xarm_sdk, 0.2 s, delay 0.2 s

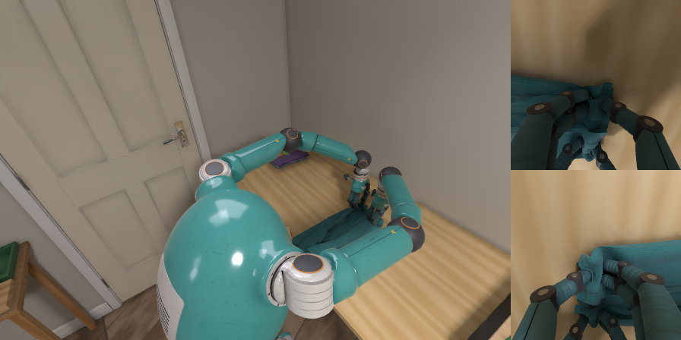R 616 -31 780, 0 9 -100, -100 -1 0, 12, tips 0 -14 146, 12 17 146, -12 13 147. L 625 63 782, 1 -8 -100, 100 1 1, 16, tips 0 16 146, 12 -18 147, -12 -16 148. Base. Camera -130 -479 1654, 36 72 -59, 84 -52 -12
right.set_servo_cartesian([615.6, -31.1, 779.7, -179.9, 4.9, -89.1])
right.set_gripper_position(82)
right.move_thumb(0.0, -13.9, 145.6)
right.move_index(11.5, 17.2, 146.0)
right.move_middle(-11.5, 13.5, 147.1)
left.set_servo_cartesian([624.6, 62.9, 782.0, 179.7, 4.6, 90.5])
left.set_gripper_position(106)
left.move_thumb(0.0, 15.7, 145.9)
left.move_index(11.5, -18.4, 146.6)
left.move_middle(-11.5, -16.0, 147.5)
base.move(0.0, 0.0, 0.0)

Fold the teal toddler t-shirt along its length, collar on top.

right.set_servo_cartesian([616.7, -31.9, 775.0, -179.9, 4.9, -89.2])
right.set_gripper_position(0)
right.move_thumb(0.0, -6.0, 145.9)
right.move_index(11.5, 10.6, 146.4)
right.move_middle(-11.5, 4.6, 146.5)
left.set_servo_cartesian([624.6, 63.6, 775.7, 179.8, 4.5, 90.4])
left.set_gripper_position(0)
left.move_thumb(0.0, 13.6, 144.8)
left.move_index(11.5, -12.0, 146.5)
left.move_middle(-11.5, -6.7, 146.3)
base.move(0.1, 0.0, 0.0)
